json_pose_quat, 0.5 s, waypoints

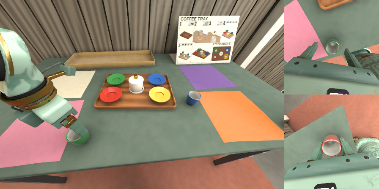R 383 -705 32, -1 0 -100, -97 24 1, 53. L 420 188 89, 3 0 -100, -57 -82 -1, 87. Base. Head -6 46. Camera 266 -8 353, 69 -7 -72, -10 -100 0
{"right": {"position": [0.383, -0.705, 0.032], "rotation": [0.003, 0.618, -0.786, -0.004], "gripper": 0.053}, "left": {"position": [0.420, 0.188, 0.089], "rotation": [0.002, -0.954, 0.300, -0.013], "gripper": 0.087}, "base": [0.000, 0.000, 0.000], "head": [-0.099, 0.801]}

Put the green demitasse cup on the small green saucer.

{"right": {"position": [0.383, -0.705, 0.031], "gripper": 0.048}, "left": {"position": [0.409, 0.188, 0.086], "rotation": [0.001, -0.954, 0.300, -0.008]}, "head": [-0.098, 0.801]}
